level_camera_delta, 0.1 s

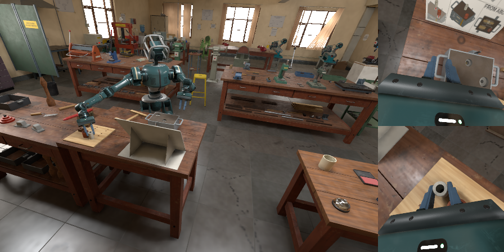R -679 736 1040, 41 75 -52, -79 1 -61, 31. L -21 575 1210, -15 82 -55, -97 -1 24, 24. Base. Camera 788, 3 52 86, 100 -6 0

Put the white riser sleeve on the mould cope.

R505469501500500500495 B500500500
